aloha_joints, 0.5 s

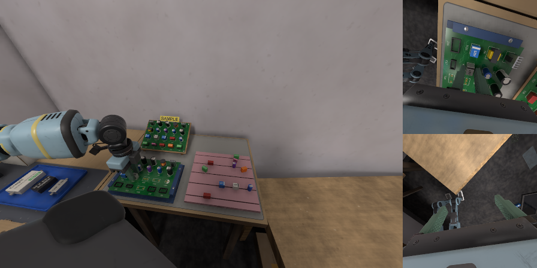R joints 132 80 -74 130 -69 110 -127, 341 -363 218, 0 0 -100, 0 -100 0, 110. L joints 103 95 -83 128 86 -83 147, 337 446 39, 0 1 -100, 91 41 0, 22. Torso joints 386. Base. Head 32 36. Camera 196 47 472, 68 43 -59, 53 -85 0
[1.799, 1.667, -1.447, 2.241, 1.498, -1.447, 2.574, 0.20, 2.296, 1.402, -1.300, 2.264, -1.209, 1.919, -2.209, 1.00, 0.386, 0.000, 0.000, 0.000, 0.559, 0.630]

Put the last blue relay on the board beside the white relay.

[1.838, 1.556, -1.333, 2.262, 1.568, -1.581, 2.322, 0.24, 2.296, 1.402, -1.300, 2.263, -1.210, 1.919, -2.210, 1.00, 0.386, 0.000, 0.000, 0.000, 0.557, 0.630]
